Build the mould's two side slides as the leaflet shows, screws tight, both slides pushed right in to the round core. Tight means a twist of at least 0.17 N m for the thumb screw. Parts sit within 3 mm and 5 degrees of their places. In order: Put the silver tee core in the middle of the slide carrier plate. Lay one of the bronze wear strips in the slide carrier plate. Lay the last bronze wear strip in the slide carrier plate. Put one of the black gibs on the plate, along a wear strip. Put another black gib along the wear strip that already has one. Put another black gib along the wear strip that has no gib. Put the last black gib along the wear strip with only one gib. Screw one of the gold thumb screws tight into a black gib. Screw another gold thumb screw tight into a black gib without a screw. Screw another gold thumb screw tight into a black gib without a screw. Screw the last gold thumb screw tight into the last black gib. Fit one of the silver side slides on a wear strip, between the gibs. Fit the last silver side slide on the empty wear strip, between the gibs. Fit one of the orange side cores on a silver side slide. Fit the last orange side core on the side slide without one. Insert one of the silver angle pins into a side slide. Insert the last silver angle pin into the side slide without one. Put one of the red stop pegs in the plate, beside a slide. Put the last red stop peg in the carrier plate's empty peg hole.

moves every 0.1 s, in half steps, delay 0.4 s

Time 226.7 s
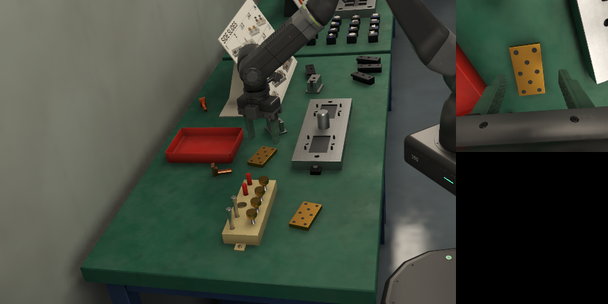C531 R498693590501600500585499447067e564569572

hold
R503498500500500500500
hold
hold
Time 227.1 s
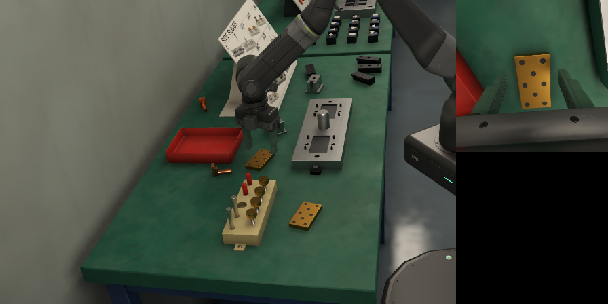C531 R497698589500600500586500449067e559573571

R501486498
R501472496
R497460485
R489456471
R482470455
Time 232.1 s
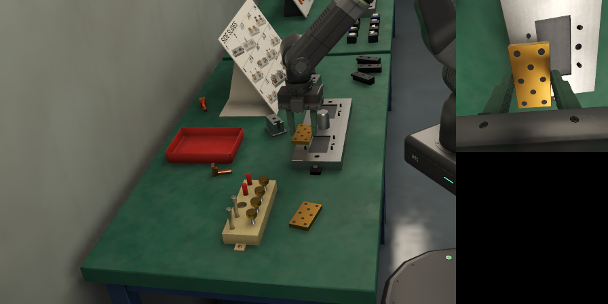C531 R529687584499600500595501470048e585556569

R503508500
hold
hold
hold
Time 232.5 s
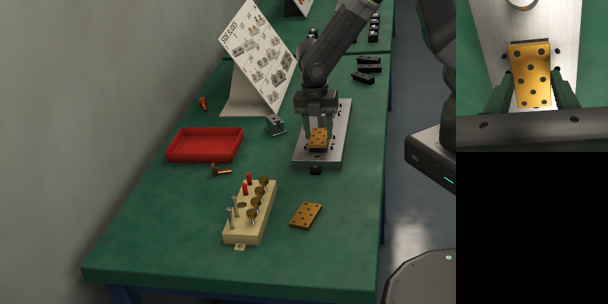C531 R536693586500600500597500475048e584556570

R501498498
R501502498501500498500
R503504500
R503504500
R503504500
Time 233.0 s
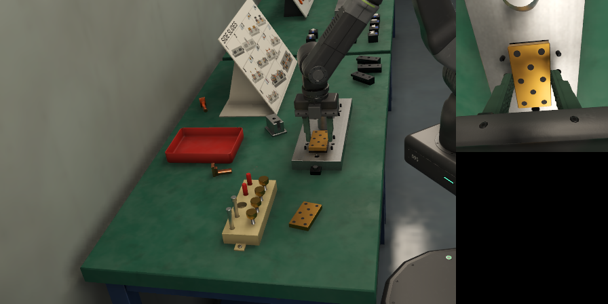C531 R536694586500600500597500475048e583557570

R503504500
hold
R503498500
hold
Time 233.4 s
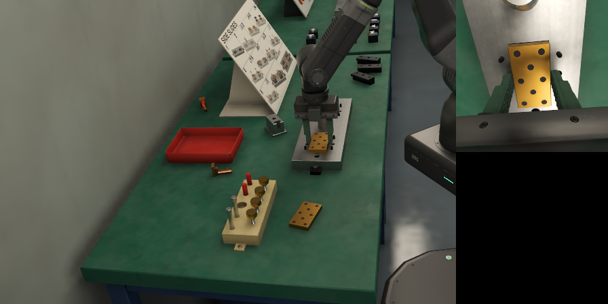C531 R536696586500600501597500475048e581558570

hold
R500500500500500500514
R500500500500500500512
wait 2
R503498500
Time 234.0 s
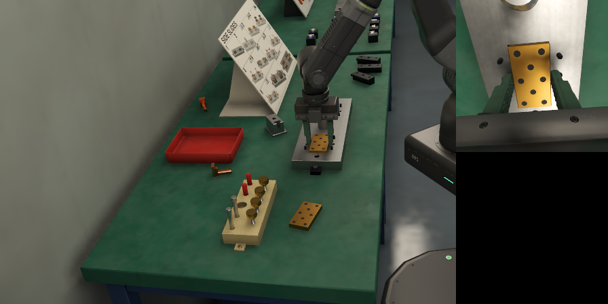C531 R537697586500600500597500475048e581558570

R503486500
R502472497500500500508
R500458484500502500500
R495450468
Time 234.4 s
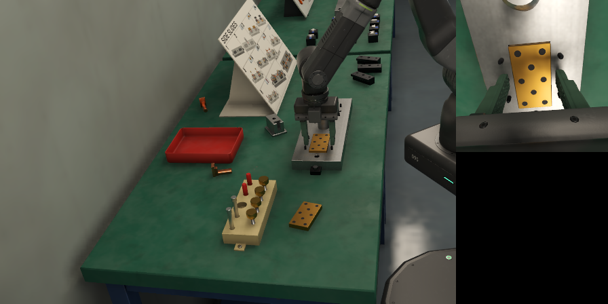C531 R536697586500600500597500475060e580558570

R487452436500506500500
R479460407500510500500
R474474388500512500500
R473486379499512502500
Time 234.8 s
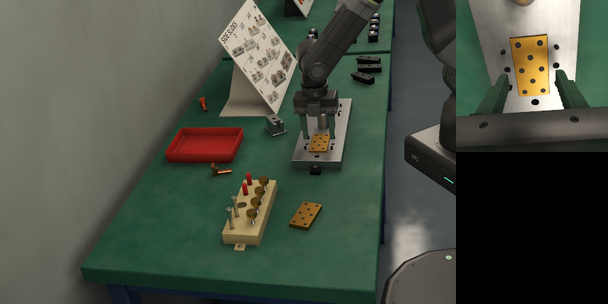C531 R536690584500600500597500474060e585556569

R474496375499512502500
R472502374498512499500
R471510375498512499500
R471518378499512502500
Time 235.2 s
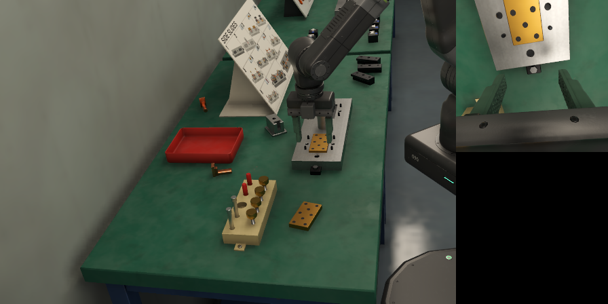C531 R531683563500600501594500467068e591554562

R475530386499512502500
R478542401497510500500
R485550432497508500500
R491552463
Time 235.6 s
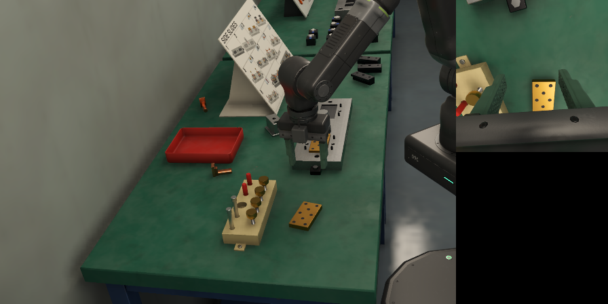C531 R524684536500600501591500459068e587557550

R497542485
R500528497
R502512501
R502504501
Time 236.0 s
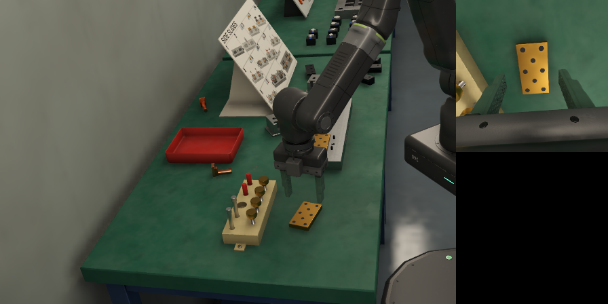C531 R519693518500600501588500453068e579565537

hold
hold
R502498501
hold
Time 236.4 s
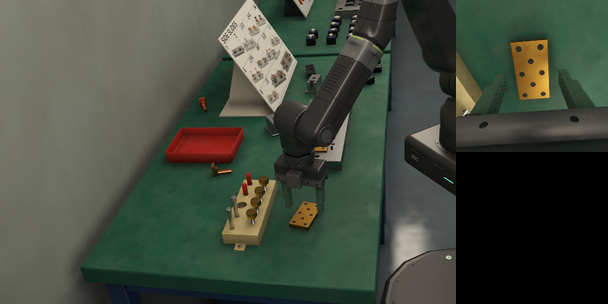C531 R519698517500600500588500453068e576568534

hold
R500498503
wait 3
R502506501
R503514500
R503518500
R502516501
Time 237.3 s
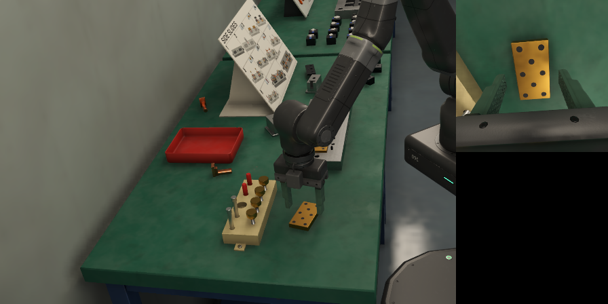C531 R519698517500600500588500453068e575568534

R502510501
R502506501
R502504501
hold
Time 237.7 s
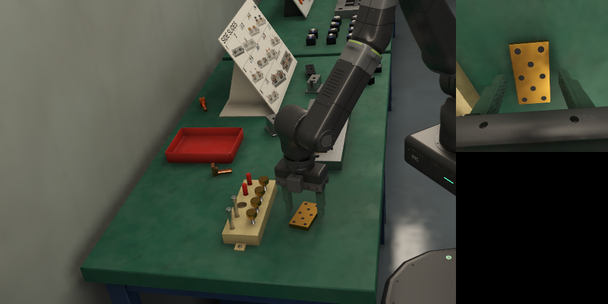C531 R519701517500600500588500453068e574570533

hold
R502498501500502500460
R502498501500502500460
R502498501500500500460
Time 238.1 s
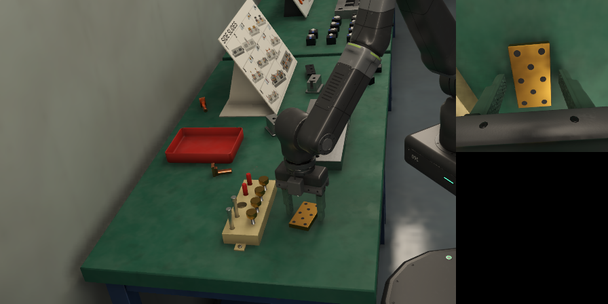C531 R519703517500600500588500453068e573571532

hold
R502498501500500500460
R502498501500500500490
R502498501500500500490
R502498501500500500490
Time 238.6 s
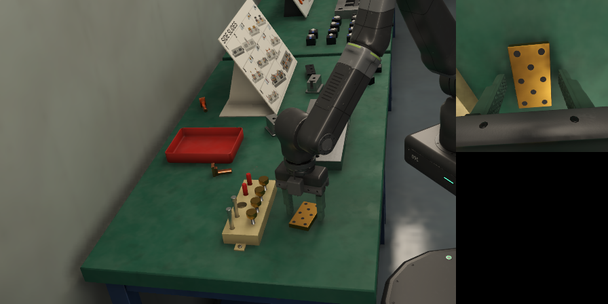C531 R519703517500600500588500452057e573571532

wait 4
R500488500
R502476501
R502456504
R503436510
R506414525500498500500
R513402545500496500500
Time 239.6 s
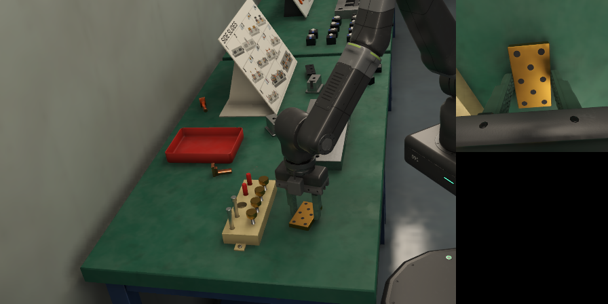C531 R519702517500600500588500452048e573570533

R518408570500496500500
R524422590500496500500
R525440604500494500500
R528454613500492500500
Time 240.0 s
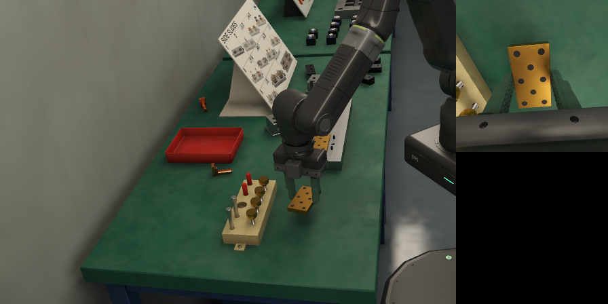C531 R520690519500600500588500453048e580564538

R530466617500492500500
R531474619502494501500
R532482622503494500500
R532488622501492498500
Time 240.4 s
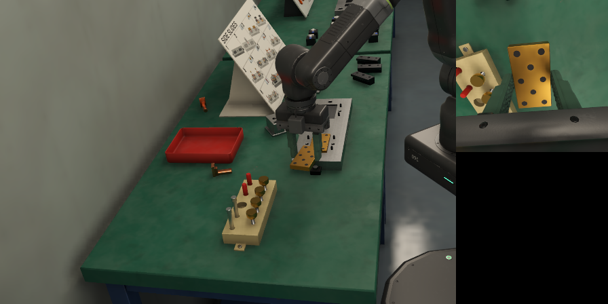C531 R524673537500600500590500456048e593554552

R530494620500492500500
R530498620502494501500
R530502620503494500500
R532506622501492498500
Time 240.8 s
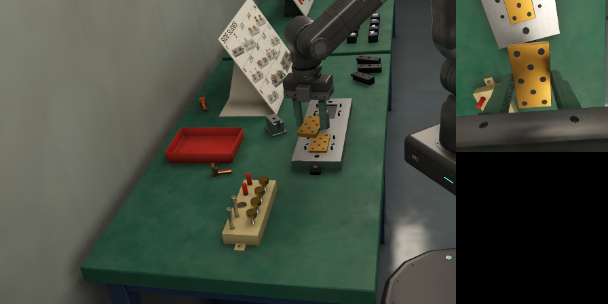C531 R531668563500600500592500461048e602550563

R530514620500492500500
R529520619502492501500
R528530616503494500500
R528542611503494500500
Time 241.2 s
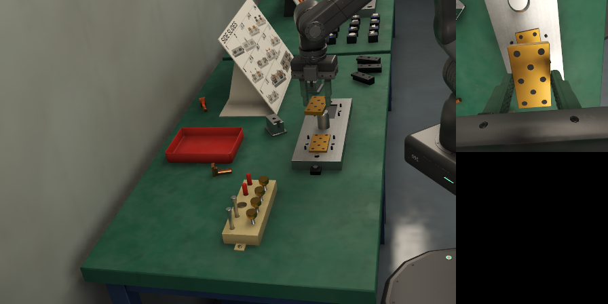C531 R538668589500600500594500466048e606549571

R524558593501494498500
R520570572
R513570545502496501500
R507560521
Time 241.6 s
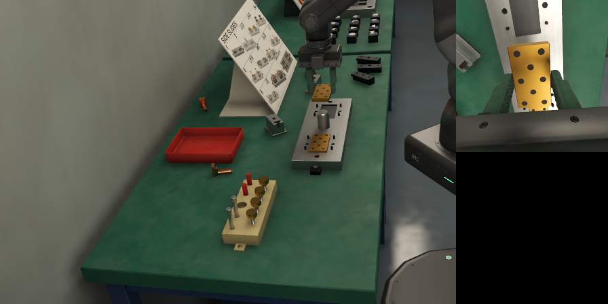C531 R544672615500600499596500471048e602550579

R503542505
R502526501
R502512501
hold
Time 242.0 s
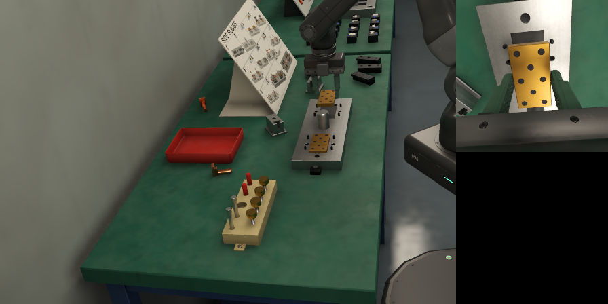C531 R549687631500600500597500474048e591556591

R501496498
hold
hold
hold
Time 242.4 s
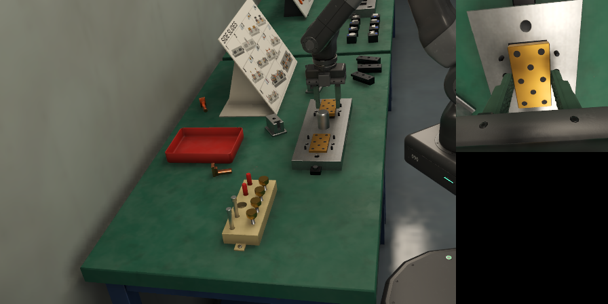C531 R549694632500600500597500475048e585559594

R502498497
R501498496
hold
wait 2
R502498501
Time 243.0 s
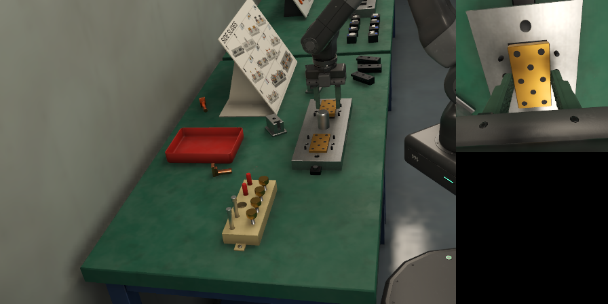C531 R549694632500600500597500475048e585559594

R502502501501500498500
R500504500
R500504497
R501504498
R503504500
R503504500
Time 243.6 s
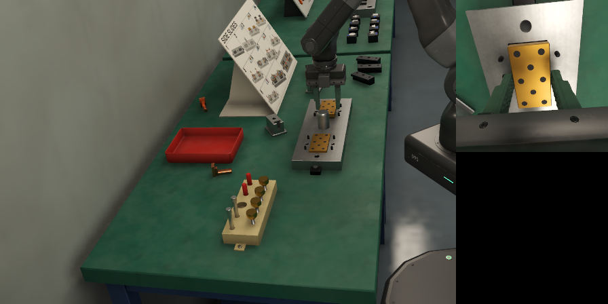C531 R549695632500600500597500475048e584559594

R501500498
hold
hold
R501502498500500500514
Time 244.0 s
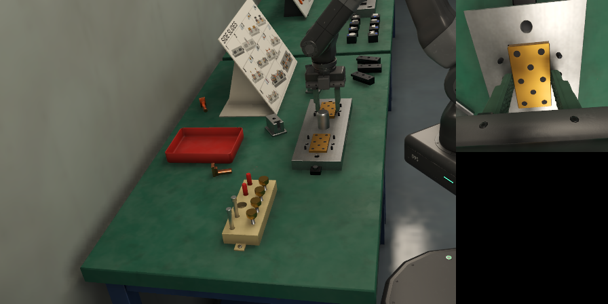C531 R548696632500600500597500475048e583560595

R501502498500500500512
hold
hold
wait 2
R504492498
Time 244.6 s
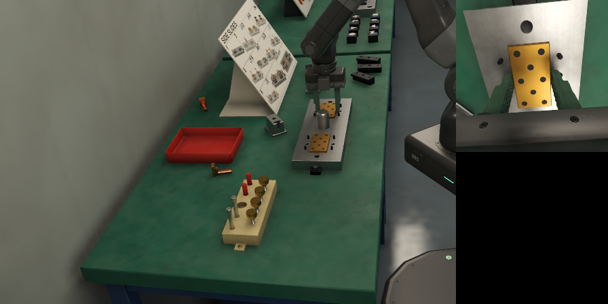C531 R548697632500600501597500475052e583560595

R504480498
R505466504500506500490
R507454513500516500500
R519450530500536500500
R535452553500560500500
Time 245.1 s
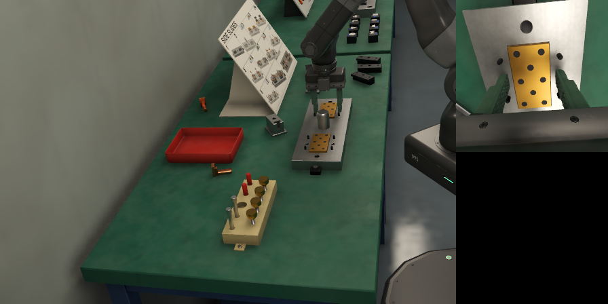C531 R549697632500600500597500475060e583560595

R546462571500580500500
R553474582500592500500
R554484586500598500500
R556490587501600498500
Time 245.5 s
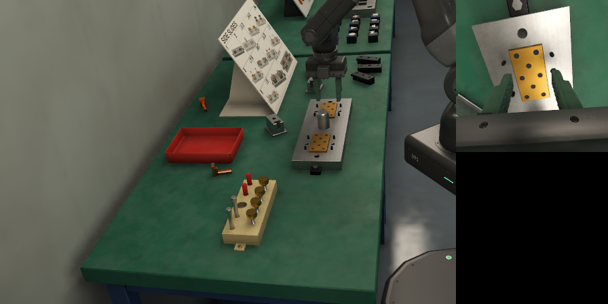C531 R551688636500600500592500462050e590557594

R558494589501600498500
R556500590501600498500
R555506589501600498500
R555512589501600498500
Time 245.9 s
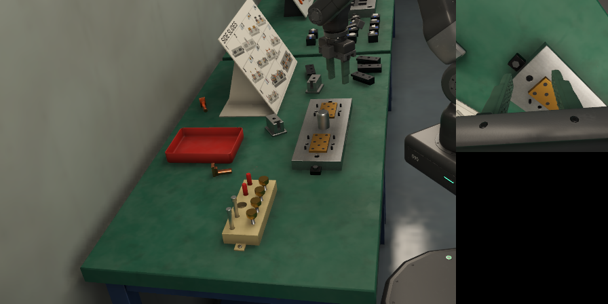C531 R562682653500600500548500413050e597556600

R553520582503594500500
R547530573503582500500
R535538556500564500500
R521544534500540500500
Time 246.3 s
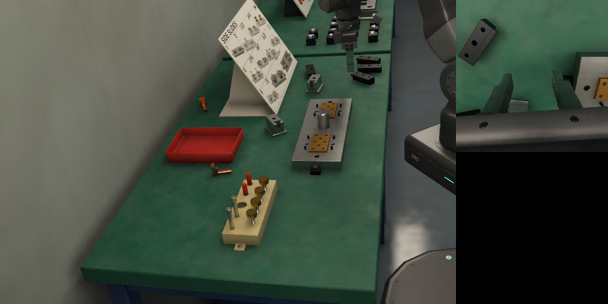C531 R574682673500600499474500403050e600559611

R510542516503520500500
R503532502
R501518498
hold
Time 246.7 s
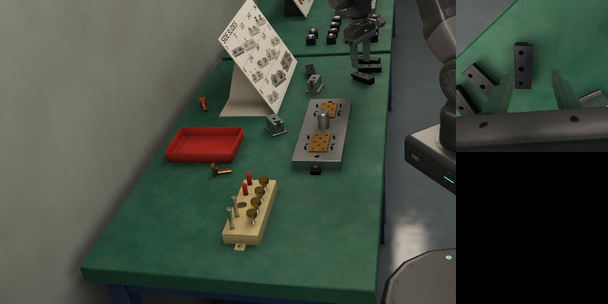C531 R584688689500600499423500436050e601565624

R500500497500500500500
R500498497
hold
hold
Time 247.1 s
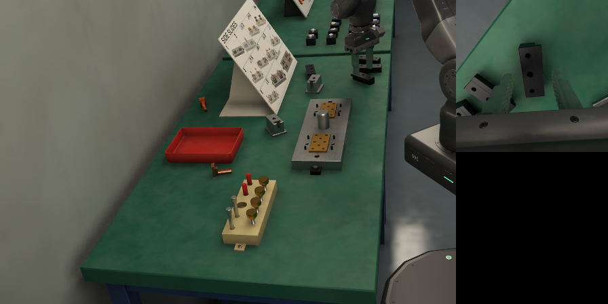C531 R586695691500600500418500443050e600569629

R498508499
R498520499500498500500
R498526499
R498524499
R500518497
R501510498
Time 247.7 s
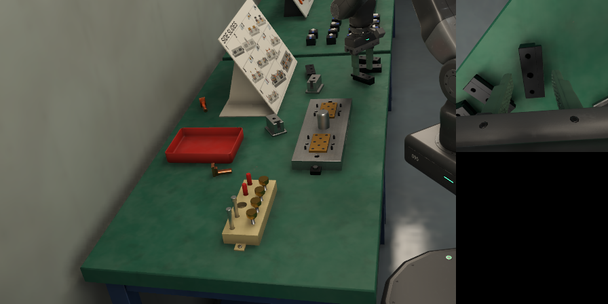C531 R586696691500600500418500443050e599569629

R501504498
hold
hold
R500500497500500500460
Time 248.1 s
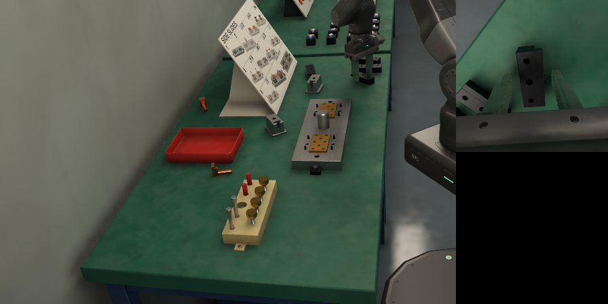C531 R585701691500600500418500443050e598572632

R498500499500500500460
R498498499500500500460
R501498498
hold
R501498498500500500465
hold
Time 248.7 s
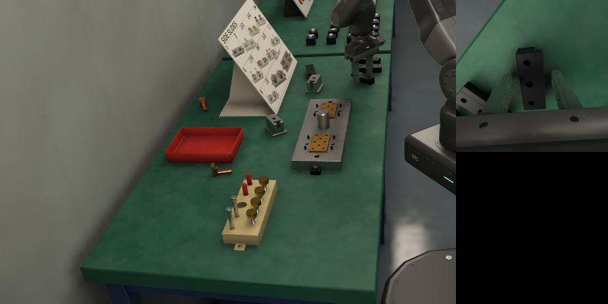C531 R585702691500600500418500443050e598572633

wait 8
R500498497
hold
hold
R500488497
R498474496
R495456491502504501500
R489442476502510501500
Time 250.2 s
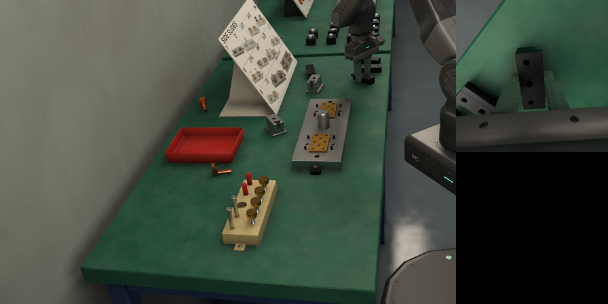C531 R586702691500600500418500443030e598572633

R476436446500520500500
R463438420498530499500
R455448401500538500500
R451460390500544500500
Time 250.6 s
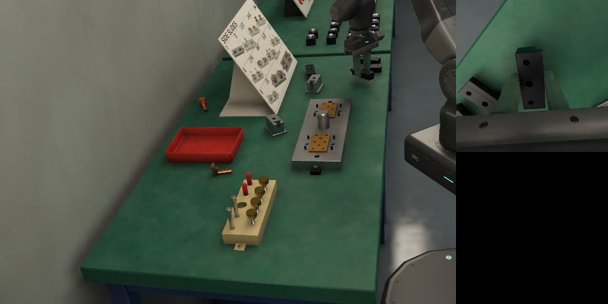C531 R585696690500600500417500445030e599570630

R448470385500546500500
R446476384500546500500
R446484384499546502500
R448492385499544502500
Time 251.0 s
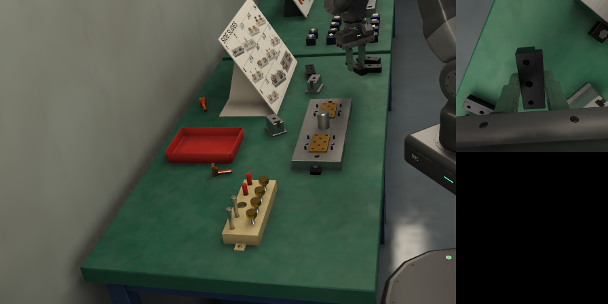C531 R576684672500600500406500466030e600560614

R453506395497542500500
R459520409497536500500
R473534438500524500500
R486540463500514500500
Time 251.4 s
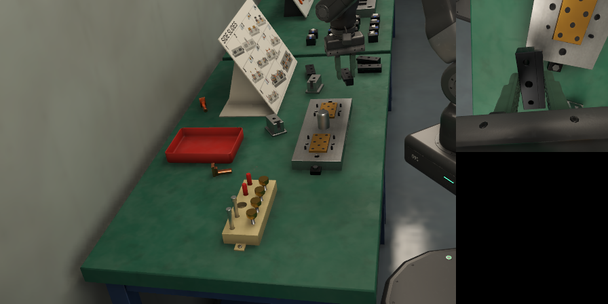C531 R564680648500600501400500501030e600554597

R495536483
R498524496
R501510498
R501500498
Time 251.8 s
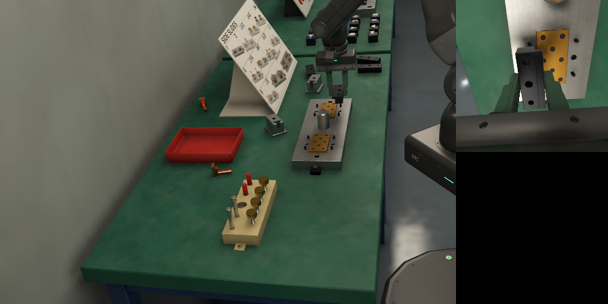C531 R556686631501600500403500523030e597553590

hold
hold
R501500498
R501504498500502500500
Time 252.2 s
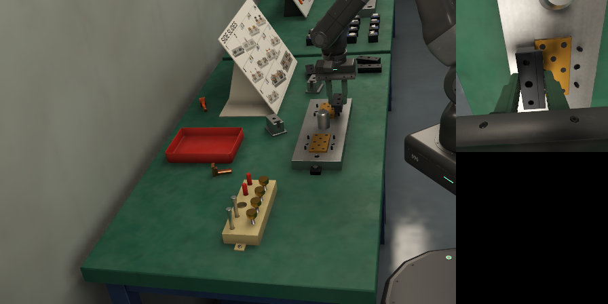C531 R556690630500600500403500525030e592556592

R501506498
R501506498
R501506498
R501504498
R501502498
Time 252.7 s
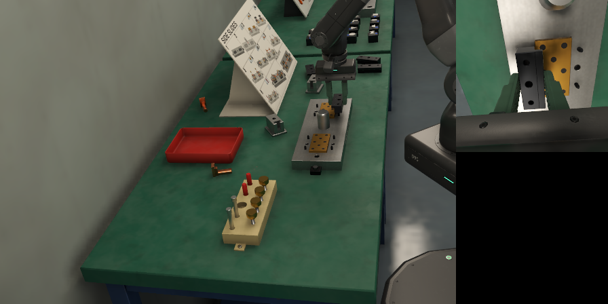C531 R556691630500600500403500525030e591556592

R501500498
hold
hold
hold
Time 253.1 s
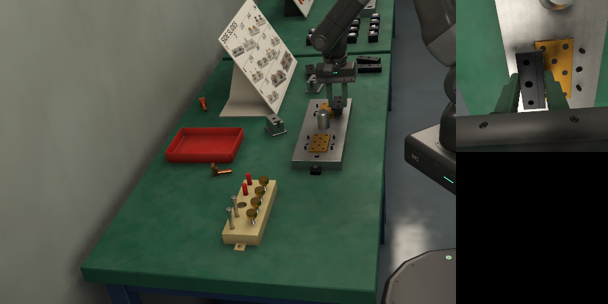C531 R556693630500600500403501525030e590557593

R501500498
R501504498
R501504498
R501502498
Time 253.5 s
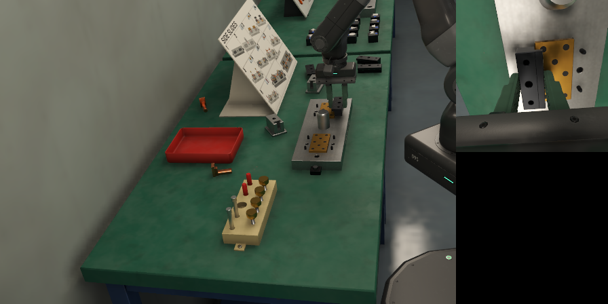C531 R556693630500600500403501525030e589557593

R501500498
hold
hold
R501502498499500502515
